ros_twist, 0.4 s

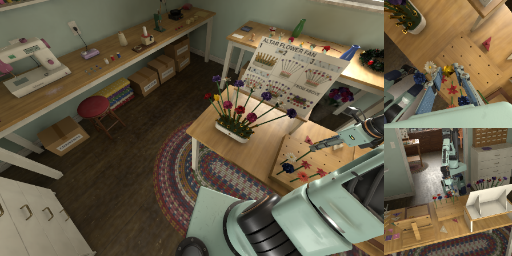R 445 -287 223, 13 19 -97, 70 -72 -5, 35. Base. Camera -12 158 787, 54 18 -82, 32 -95 0

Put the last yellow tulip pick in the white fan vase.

twist: {linear: {x: -0.001, y: 0.002, z: 0.057}, angular: {x: 0.00, y: 0.00, z: 0.00}}
gripper: {position: 0.027}
cmd_vel: {linear: {x: 0.000, y: 0.000}, angular: {z: 0.000}}
